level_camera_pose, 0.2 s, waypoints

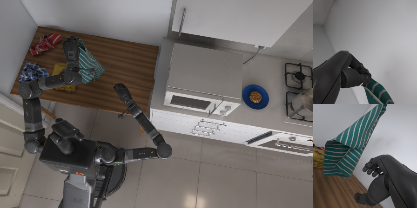R -195 1439 600, -41 71 57, -41 -70 58, 57, tips 15 10 124, 21 83 125, 4 83 125, -13 83 122, -28 85 109. L -385 1067 743, -8 42 90, 3 91 -42, 0, tips 15 -43 126, 22 -48 125, 6 -54 126, -12 -47 122, -28 -48 109. Base. Camera 2441, 5 94 34, 100 -5 0
R451860400459571557459430558057t500500500i500500500m500500500r500500500l500500500 L404767436492542590503591458000t500500500i500500500m500500500r500500500l500500500 B500500500

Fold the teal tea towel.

R451860400460572557459431559057 L402765435470540587512592462000t505457477i497522489m500513493r500499500l500499500
